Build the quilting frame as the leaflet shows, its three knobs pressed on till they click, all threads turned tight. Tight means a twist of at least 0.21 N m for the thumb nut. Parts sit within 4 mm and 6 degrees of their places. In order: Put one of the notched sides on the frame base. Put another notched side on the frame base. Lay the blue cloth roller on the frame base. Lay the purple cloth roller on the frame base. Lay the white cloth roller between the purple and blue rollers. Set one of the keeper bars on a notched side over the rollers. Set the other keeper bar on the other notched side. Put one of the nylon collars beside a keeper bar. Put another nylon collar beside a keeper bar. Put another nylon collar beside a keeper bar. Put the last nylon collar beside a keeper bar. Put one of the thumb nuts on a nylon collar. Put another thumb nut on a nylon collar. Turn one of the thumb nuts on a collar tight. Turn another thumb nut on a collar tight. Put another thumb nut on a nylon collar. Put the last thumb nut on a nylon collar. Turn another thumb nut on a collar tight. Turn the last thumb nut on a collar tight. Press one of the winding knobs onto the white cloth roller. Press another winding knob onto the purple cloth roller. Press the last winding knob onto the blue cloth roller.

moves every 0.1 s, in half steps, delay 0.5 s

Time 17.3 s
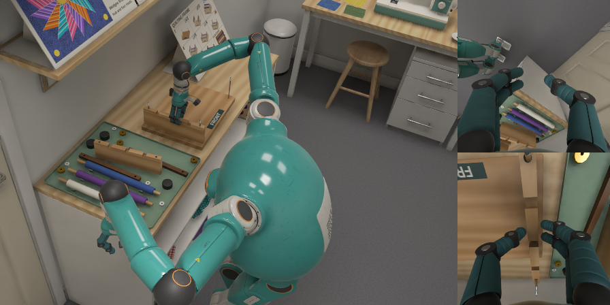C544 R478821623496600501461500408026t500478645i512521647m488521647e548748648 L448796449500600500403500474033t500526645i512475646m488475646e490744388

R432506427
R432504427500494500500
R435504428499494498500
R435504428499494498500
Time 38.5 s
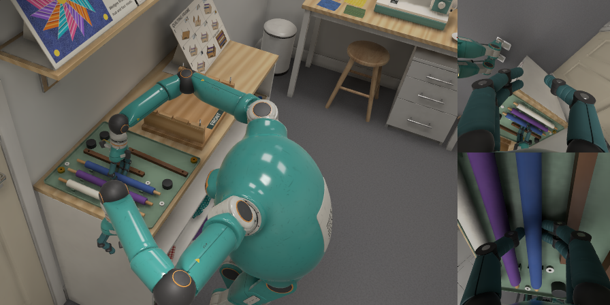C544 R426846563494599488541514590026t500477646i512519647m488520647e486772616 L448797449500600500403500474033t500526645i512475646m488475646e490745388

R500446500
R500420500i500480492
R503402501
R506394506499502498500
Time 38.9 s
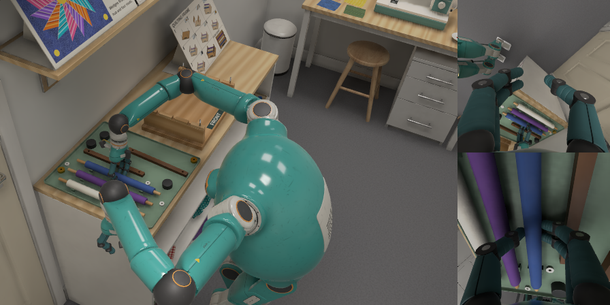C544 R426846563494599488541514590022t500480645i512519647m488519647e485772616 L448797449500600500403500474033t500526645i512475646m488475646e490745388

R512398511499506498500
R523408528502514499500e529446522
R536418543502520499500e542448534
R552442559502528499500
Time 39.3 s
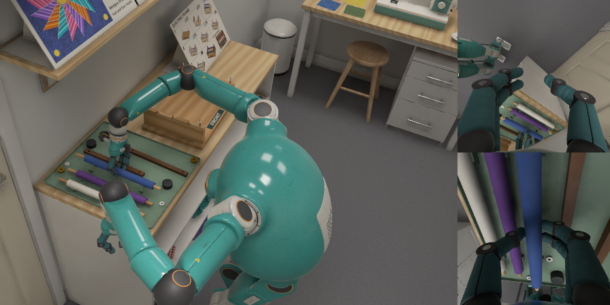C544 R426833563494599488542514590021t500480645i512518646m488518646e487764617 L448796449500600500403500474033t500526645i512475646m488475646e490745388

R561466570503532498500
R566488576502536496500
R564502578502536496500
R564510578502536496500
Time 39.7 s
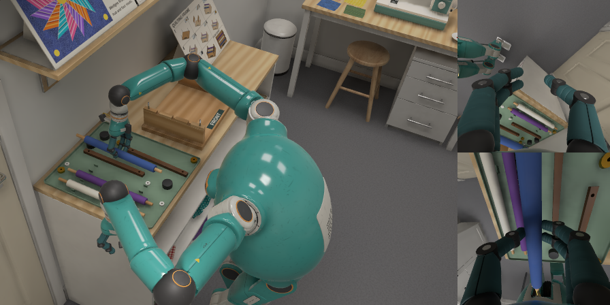C544 R430812567493599488548513587021t500480645i512518646m488518646e493753622 L448797449500600500403500474033t500526645i512475646m488475646e490745388

R566512576502536496500
R566512576502536496500
R566512576502536496500e585496534
R564512578502536496500e587496529
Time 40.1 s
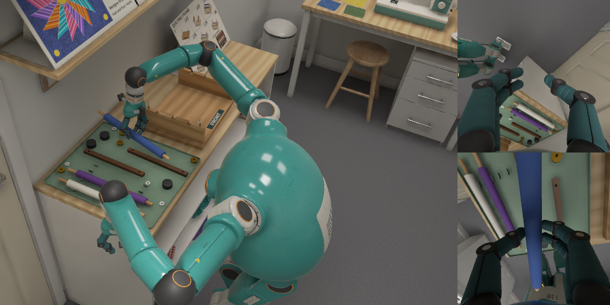C544 R443805583492599492568512572021t500480645i512518646m488518646e508749634 L448797449500600500403500474033t500526645i512475646m488475646e490745388

R563512576502536496500e585496523
R564514578501536494500
R564512578499536496500
R566514576501536497500
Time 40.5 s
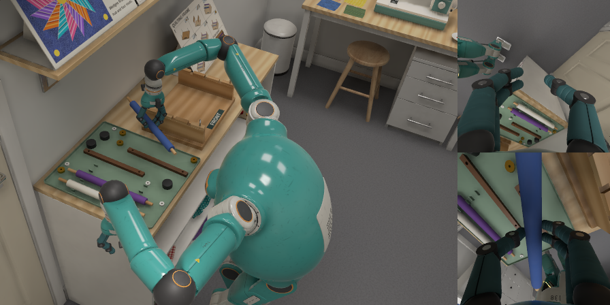C544 R457808600492600496585509551021t500480645i512518646m488518646e526749643 L448796449500600500403500474033t500526645i512475646m488475646e490745388

R566512576502536496500
R564510578501536494500
R564512578499536496500
R566512576499536496500
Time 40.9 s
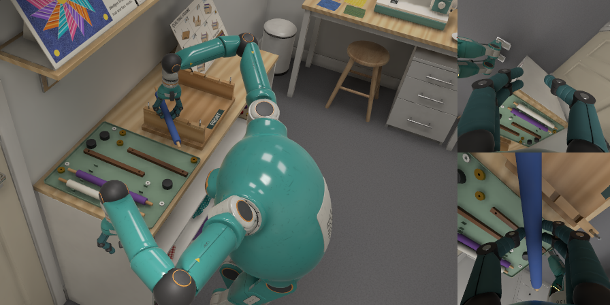C544 R471811617494600498596506526021t500480645i512518646m488518646e545749648 L448796449500600500403500474033t500526645i512475646m488475646e490744388

R566512576501534497500
R563512576501534497500e556502487
R561512573499534496500e547504488
R548508557501528497500
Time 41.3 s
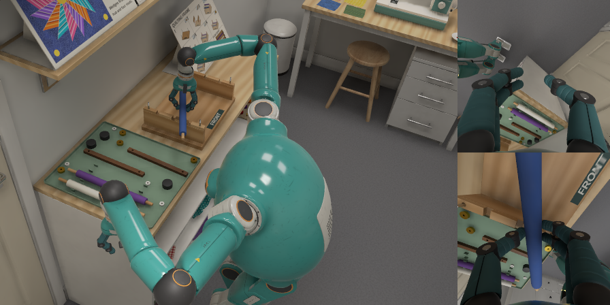C544 R485813634497600500600503499021t500480645i512518646m488518646e562749647 L448797449500600500403500474033t500526645i512475646m488475646e490744388

R535506542501520497500
R517504522
R504500507
hold
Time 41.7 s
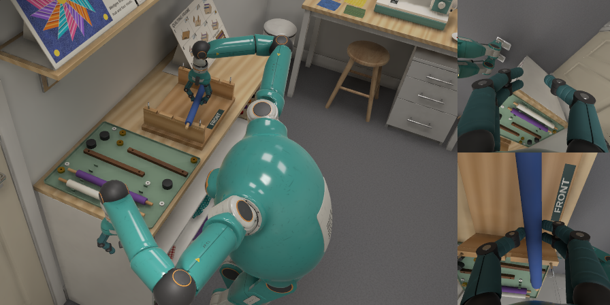C544 R499816650499600500596501473021t500480645i512518646m488518646e575749645 L448797449500600500403500474033t500526645i512475646m488475646e490745388

hold
R499510498
R499522498
R499524498
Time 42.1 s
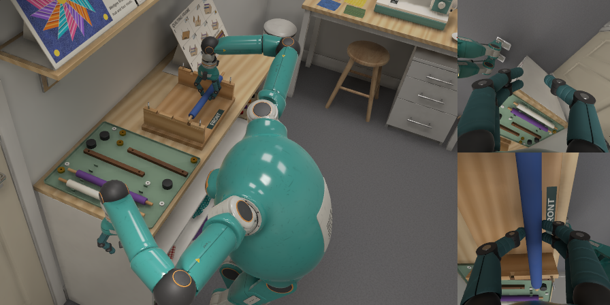C544 R506817658500600500592500461021t500480645i512518646m488518646e578749644 L448796449500600500403500474033t500526645i512475646m488475646e490745388

R499520498
R500520500499502503500
R500518500
R500510500500500500500
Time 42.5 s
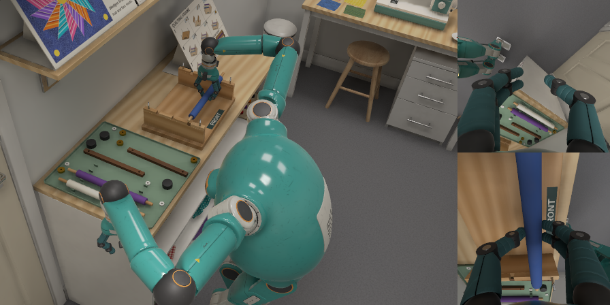C544 R506820658501600500592499462021t500480645i512518646m488518646e577749644 L448797449500600500403500474033t500526645i512475646m488475646e490745388

hold
R500500500
hold
Rt500519492i500485494m500485494
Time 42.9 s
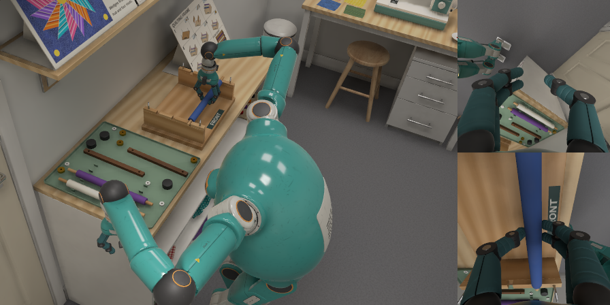C544 R506824658500600500592500461021t500480645i512518646m488518646e577749644 L448797449500600500403500474033t500526645i512475646m488475646e490745388

Rt500507498i500495498m500495498
R500498500t500499500i500501500m500501500
Rt500498500i500502500m500502500
R500496500t500497500i500503500m500503500
Rt500496500i500504500m500504500
R500492500t500493500i500507500m500507500
R500472500t500495500
R498448497
R486432483500494500500
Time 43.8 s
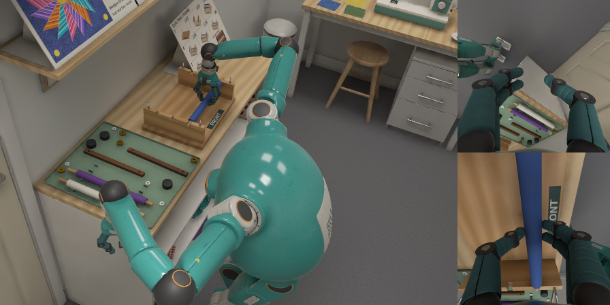C544 R506824658500600500592500461026t500477646i512521647m488521647e576749644 L448797449500600500403500474033t500526645i512475646m488475646e490745388

R472430466500484500500
R454460442501476502500
R440496425501470502500
R434518419499466503500
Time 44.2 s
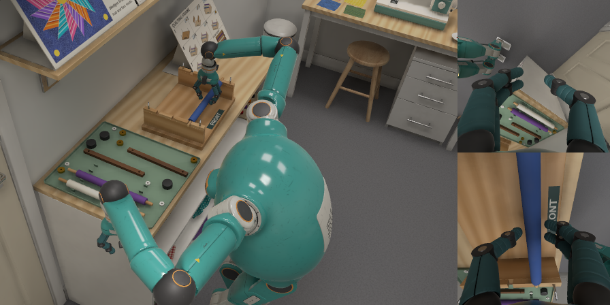C544 R505820657500600500592500461038t500471646i512527647m488527647e577748644 L448797449500600500403500474033t500526645i512475646m488475646e490745388

R434522419499466503500
R436522418501466504500
R436520418501466504500
R434522419499466503500e416504503
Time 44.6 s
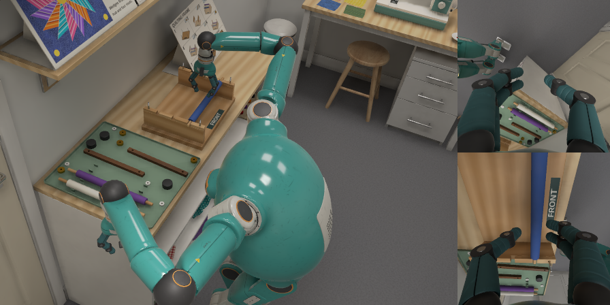C544 R498809648499600501596501474040t500471646i512528647m488528647e571748645 L448796449500600500403500474033t500526645i512475646m488475646e490745388

R434522419499466503500
R434520419499466506500
R436522418498466504500
R436522418498466504500
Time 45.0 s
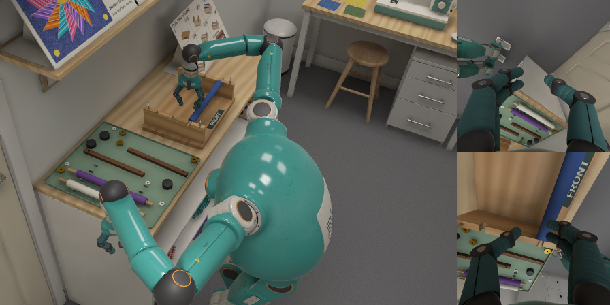C544 R484814630496600501600504500040t500471646i512528647m488528647e555750648 L448797449500600500403500474033t500526645i512475646m488475646e490745388

R434520419499466503500
R434520419498468504500
R436522418498468504500e412510462
R437522420498466504500
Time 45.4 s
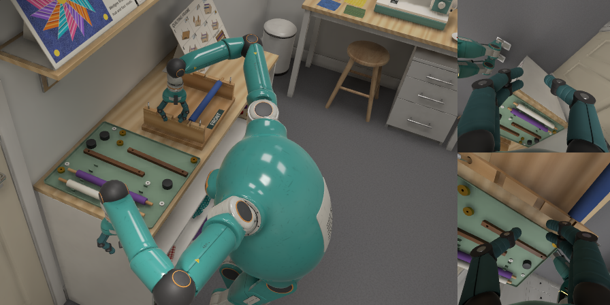C544 R469818612494600499597506525040t500471646i512528647m488528647e535752647 L448796449500600500403500474033t500526645i512475646m488475646e490745388

R434520419498466504500
R434522419498466504500
R434520419498466504500
R434520419498466504500
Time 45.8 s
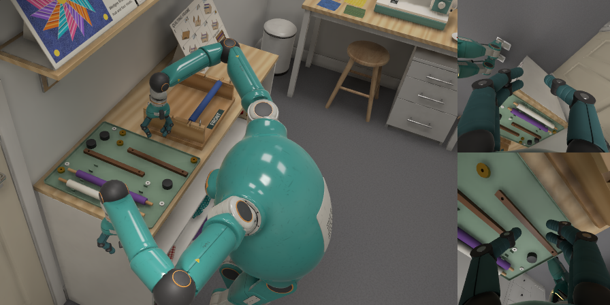C544 R455823594493600496587508548040t500471646i512528647m488528647e515755640 L448797449500600500403500474033t500526645i512475646m488475646e490745388

R436522418498466504500
R437522420497468502500
R439520423497470502500
R449516438498474504500
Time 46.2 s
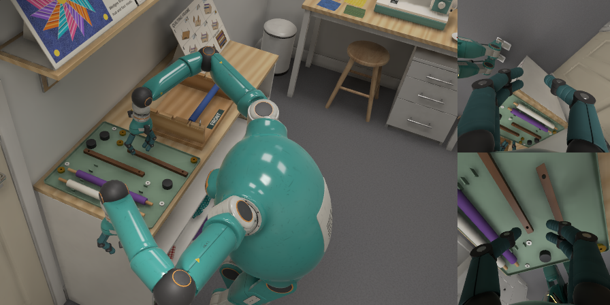C544 R441828576493599493571510569040t500471646i512528647m488528647e497760628 L448797449500600500403500474033t500526645i512475646m488475646e490745388

R464510457499482503500
R483506478499490503500
R496502493
hold
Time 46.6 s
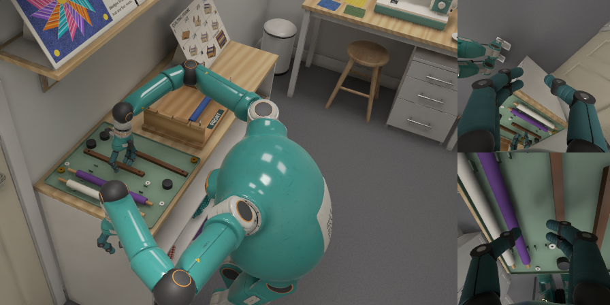C544 R426833558494599489552513584040t500471646i512528647m488528647e483766612 L448796449500600500403500474033t500526645i512475646m488475646e490745388

hold
R500516500t500501500i500499500m500499500e499502498
R500534500e498510497
R500538500499500498500
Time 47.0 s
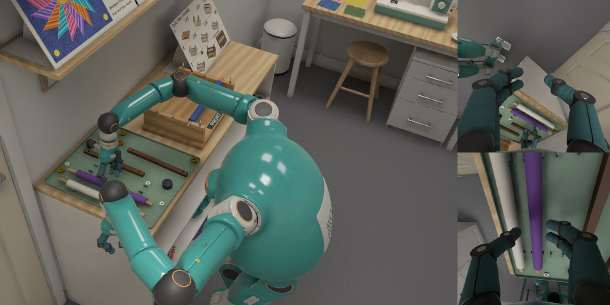C544 R420835550494599487541514590040t500471646i512528647m488528647e480768605 L448797449500600500403500474033t500526645i512475646m488475646e490745388

R501534502
R500530500
R500530500
R500518500
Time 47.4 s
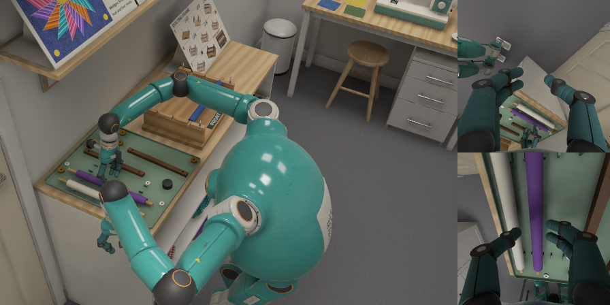C544 R420837550494599487541514590039t500471646i512528647m488528647e479769605 L448796449500600500403500474033t500526645i512475646m488475646e490744388

hold
hold
Rt500504500i500495500m500496500
Rt500505500m500495500
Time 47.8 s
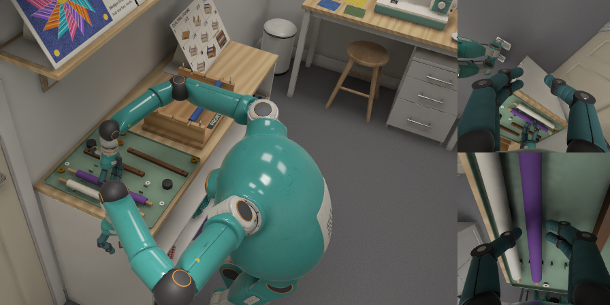C544 R420845550495599487541514590038t500472646i512527647m488527647e479773604 L448797449500600500403500474033t500526645i512475646m488475646e490744388

Rt500505500i500495500m500495500
Rt500505500i500495500m500495500
Rt500505500i500495500m500495500
Rt500501500i500495500m500495500
Ri500499500m500498500
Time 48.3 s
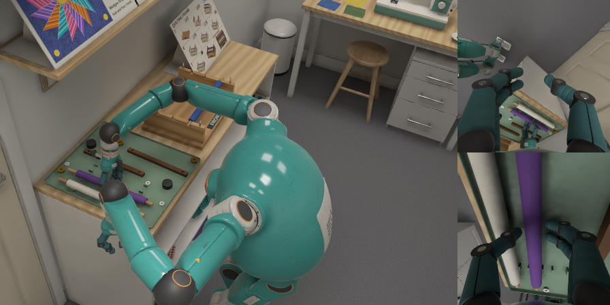C544 R420846550495599487541514590033t500475646i512524647m488525647e479773604 L448797449500600500403500474033t500526645i512475646m488475646e490744388

Rt500510497i500493498m500493498
Rt500521492i500486495m500487495
Rt500528487i500480492m500481492
R500496500t500526488
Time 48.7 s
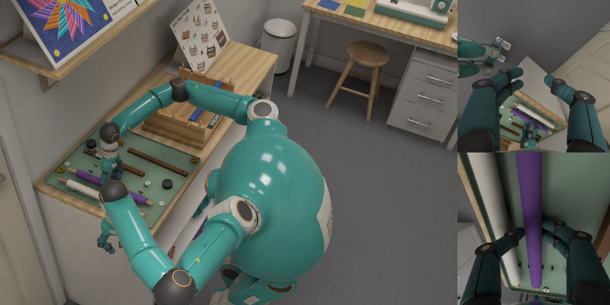C544 R420846550494599487541514590025t500478646i512520647m488520647e479773604 L448797449500600500403500474033t500526645i512475646m488475646e490744388

R500474500i500479492m500480492
R501444502
R501416502
R503400505500502500500
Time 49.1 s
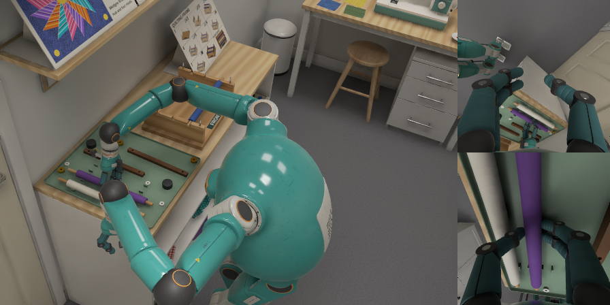C544 R420846550494599487541514590022t500480645i512519647m488519646e479773604 L448797449500600500403500474033t500526645i512475646m488475646e490744388

R512396521502508499500
R521404542502516499500
R529428565502524499500
R537450584502530499500
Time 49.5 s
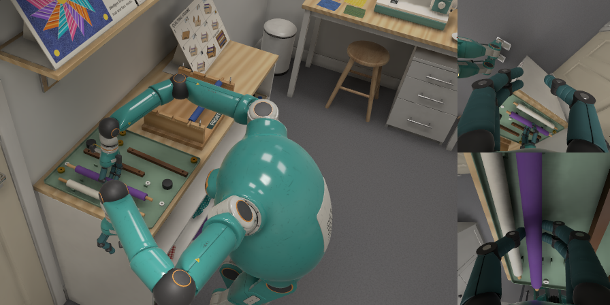C544 R420835550494599487542514590021t500480645i512519647m488519646e480768606 L448796449500600500403500474033t500526645i512475646m488475646e490744388

R543474594502534496500
R544486598502536496500e561482565
R545492600502536496500e564482560
R544492598502536496500
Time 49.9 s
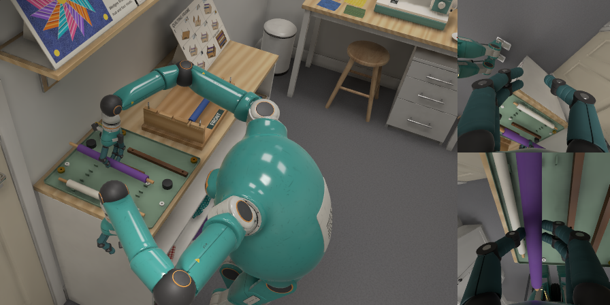C544 R424815559493599489552513585021t500480645i512519647m488519646e485757613 L448797449500600500403500474033t500526645i512475646m488475646e490744388

R544492598502538496500
R545496600502536496500
R542492599502536496500
R542492599502536496500
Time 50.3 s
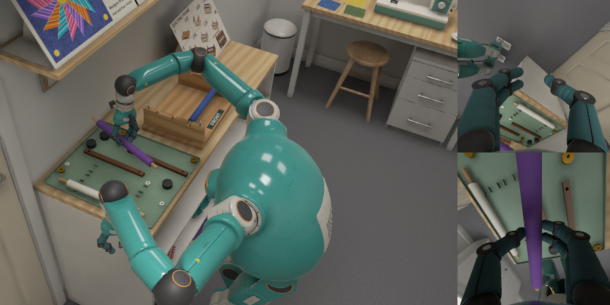C544 R434811580492599492572511568021t500480645i512519647m488519646e499753628 L448797449500600500403500474033t500526645i512475646m488475646e490745388

R545492600502536496500
R544492598501536497500
R542492599501536497500e562494521
R542494599499536496500e556492515
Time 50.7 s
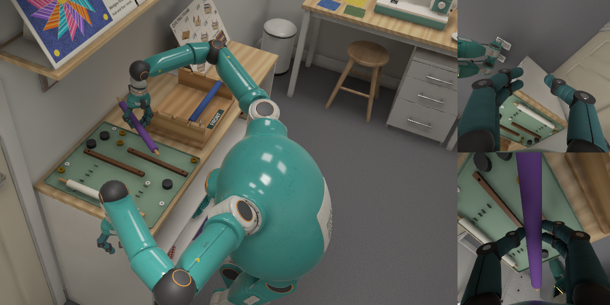C544 R443810602493600496588508546021t500480645i512519647m488519646e513751638 L448797449500600500403500474033t500526645i512475646m488475646e490744388

R544492598499536496500
R544492598502536496500
R542490599502536496500
R543492601499538496500
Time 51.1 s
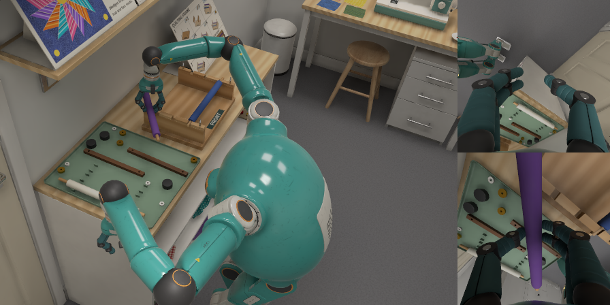C544 R453808624494600498598506520021t500480645i512519647m488519646e528751644 L448797449500600500403500474033t500526645i512475646m488475646e490744388

R544494598499536496500
R544498598501536497500
R537520584501530497500
R528544568501524497500
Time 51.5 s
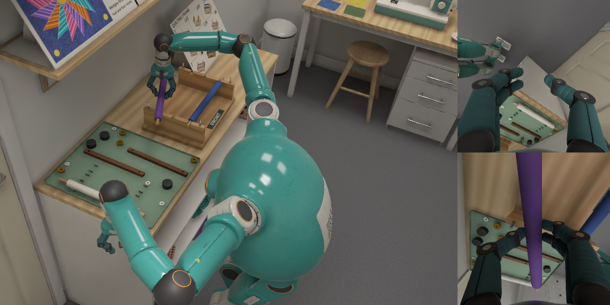C544 R462806646497600500600503493021t500480645i512519647m488519646e538750647 L448796449500600500403500474033t500526645i512475646m488475646e490745388

R516554538502514499500
R506550513500506500500
R502530499
hold
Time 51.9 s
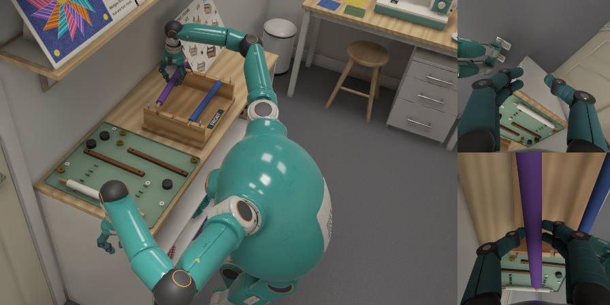C544 R471807666499600499594500467021t500480645i512519647m488519646e544751648 L448796449500600500403500474033t500526645i512475646m488475646e490745388

hold
hold
R498510501503498501500
R497522499
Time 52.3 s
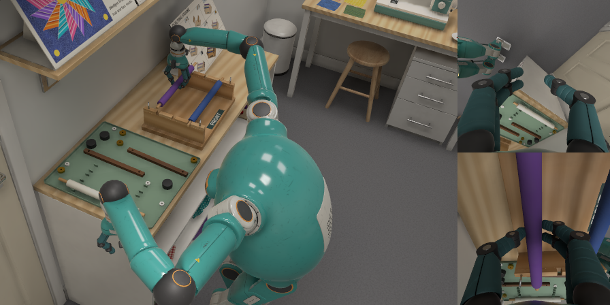C544 R474817671500600499592500461021t500480645i512519647m488519646e544754649 L448797449500600500403500474033t500526645i512475646m488475646e490745388

R499526498e494498499
R497522499
R499518498
R500518500
R501512502
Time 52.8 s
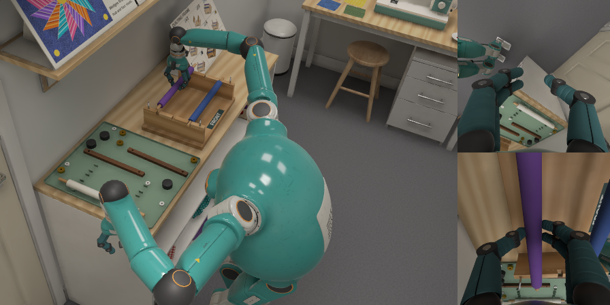C544 R474819671500600500592500462021t500480645i512519647m488519646e544754649 L448796449500600500403500474033t500526645i512475646m488475646e490745388

hold
hold
Rt500519492i500484494m500485494
R500498500t500507498i500494498m500495498
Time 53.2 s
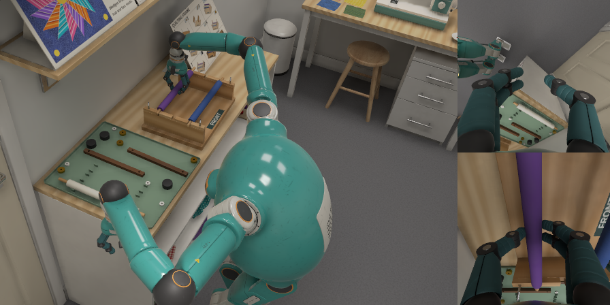C544 R473824671500600500592500462021t500480645i512519647m488519646e543754649 L448796449500600500403500474033t500526645i512475646m488475646e490745388

R500496500t500499500i500501500m500501500
Rt500498500i500502500m500502500
R500496500t500497500i500503500m500503500
R500492500t500496500i500504500m500504500
R500472500t500493500i500507500m500507500
R499446498t500495500
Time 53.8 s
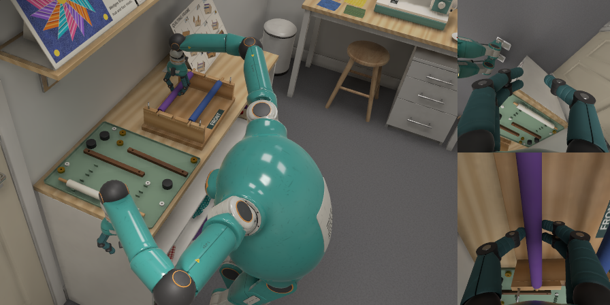C544 R473825671500600500592500462023t500479645i512519647m488519646e543754649 L448797449500600500403500474033t500526645i512475646m488475646e490745388

R496422491500498500500
R489412476500492500500
R477436448500482500500
R465472420501474502500
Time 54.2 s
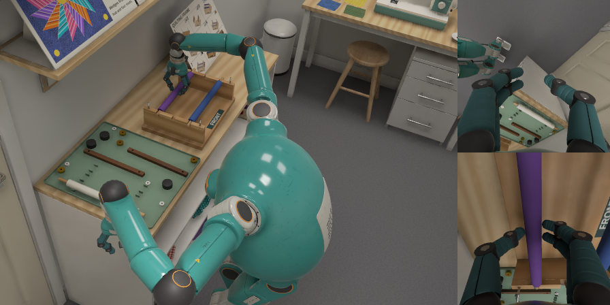C544 R473823671500600500592500462030t500475646i512523647m488523647e544754649 L448797449500600500403500474033t500526645i512475646m488475646e490745388

R458502405501470502500
R457516404501468502500
R458524405499468503500e465500495
R458524405499468503500e458498492
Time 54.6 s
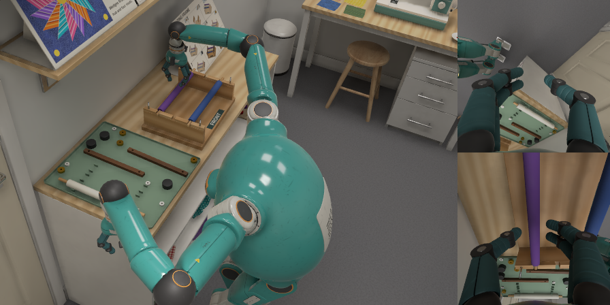C544 R471806667499600500594501466040t500471646i512528647m488528647e543751648 L448796449500600500403500474033t500526645i512475646m488475646e490745388

R457524404499468503500e454500490
R457526404499468503500
R457526404498468504500
R458522405498468504500
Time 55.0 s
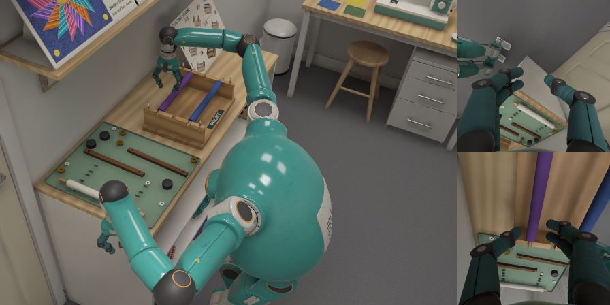C544 R463807647498600501599503488040t500471646i512528647m488528647e537751647 L448797449500600500403500474033t500526645i512475646m488475646e490745388

R459524407499468503500
R458524405499468503500
R457524404498468504500e433512468
R457524404498468504500e434506462
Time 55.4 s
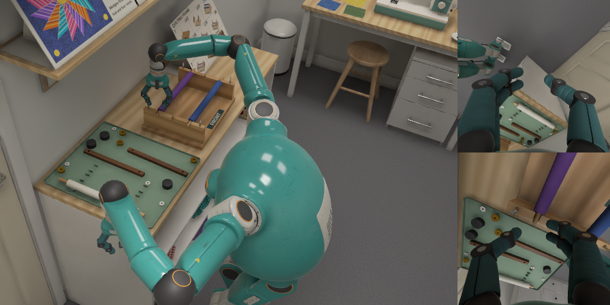C544 R453813626495600500599505512040t500471646i512528647m488528647e526752644 L448797449500600500403500474033t500526645i512475646m488475646e490745388

R458524405499468503500
R457526404498468501500
R457524406497468502500
R458524405498468504500
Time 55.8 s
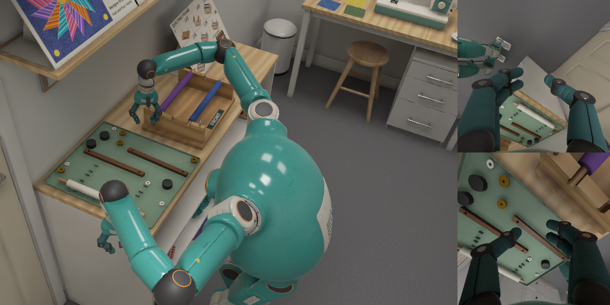C544 R444818605494600498593507536040t500471646i512528647m488528647e512754638 L448796449500600500403500474033t500526645i512475646m488475646e490745388

R457524404498468504500
R457524404497468502500
R457524404497468502500
R458524405498470504500
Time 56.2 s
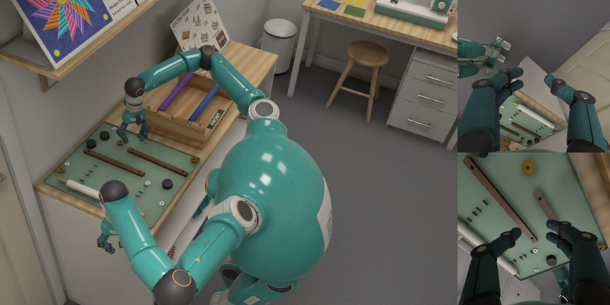C544 R435823584493600495582508557040t500471646i512528647m488528647e497758628 L448797449500600500403500474033t500526645i512475646m488475646e490744388

R458522408498470504500
R459522410497470502500
R468518427498476501500
R478512450499482503500
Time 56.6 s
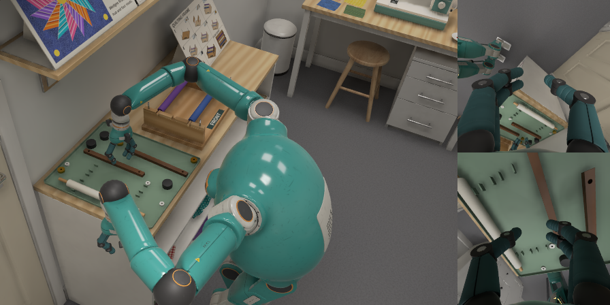C544 R426829563493599491565511575040t500471646i512528647m488528647e484763613 L448796449500600500403500474033t500526645i512475646m488475646e490744388

R488504475
hold
hold
hold
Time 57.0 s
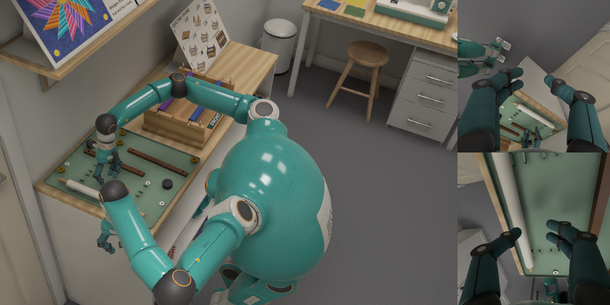C544 R417834543495599488547513588040t500471646i512528647m488528647e476768596 L448797449500600500403500474033t500526645i512475646m488475646e490744388

R499520503t500501500i500499500m500499500
R499536503
R500536500
R500524500
